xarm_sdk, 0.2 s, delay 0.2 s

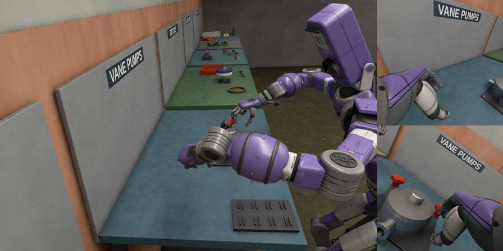R 520 -180 113, 33 10 -94, 90 27 35, 46, tips 15 13 124, 23 73 125, 4 75 124, -10 40 66. L 574 346 193, -5 -57 -82, -100 9 0, 53, tips 15 -13 124, 24 -81 126, 6 -81 125, -10 -40 66. Base. Camera 325 1106 698, 31 -85 -42, -95 -32 -6
right.set_servo_cartesian([519.9, -180.5, 113.0, 159.6, -0.1, 106.9])
right.set_gripper_position(405)
right.move_thumb(15.0, 13.2, 124.2)
right.move_index(22.6, 73.4, 124.7)
right.move_middle(4.5, 74.7, 123.5)
right.move_ring(-9.7, 40.3, 65.8)
left.set_servo_cartesian([574.4, 346.1, 193.4, 180.0, -35.0, -95.0])
left.set_gripper_position(466)
left.move_thumb(15.2, -13.0, 124.4)
left.move_index(23.8, -80.6, 125.5)
left.move_middle(6.2, -80.6, 125.5)
left.move_ring(-9.8, -40.4, 65.7)
base.move(0.0, 0.0, 0.0)

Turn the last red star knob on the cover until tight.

right.set_servo_cartesian([543.1, -144.2, 109.6, 160.4, -0.1, 107.6])
right.set_gripper_position(478)
right.move_thumb(15.1, 13.3, 124.2)
right.move_index(24.3, 80.7, 125.5)
right.move_middle(7.6, 84.6, 125.7)
right.move_ring(-9.7, 40.3, 65.9)
left.set_servo_cartesian([575.5, 346.7, 192.6, 179.9, -35.1, -95.0])
left.set_gripper_position(467)
left.move_thumb(15.1, -13.0, 124.4)
left.move_index(24.0, -81.0, 125.5)
left.move_middle(6.3, -80.7, 125.5)
left.move_ring(-9.9, -40.9, 64.9)
base.move(-0.1, 0.2, 0.1)
